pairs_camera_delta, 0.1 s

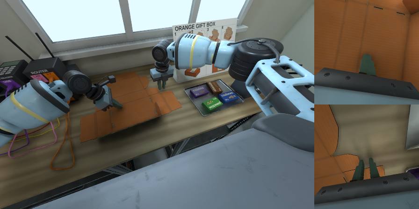R 27 -103 615, 2 61 79, 93 -31 21, 16. L -191 9 533, 41 42 81, 34 75 -56, 0. Base. Head -18 53. Camera 449, 0 -60 -80

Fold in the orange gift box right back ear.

R: position x=+0 y=+5 z=+9 rotation rx=+0.5 ry=+0.0 rz=+0.0 | L: position x=+0 y=+7 z=+6 rotation rx=-0.7 ry=-0.2 rz=+0.2 grip=+1 | base forward=+0 left=+0 turn_left=+0.0 | head pan=+0.1 tilt=+0.0
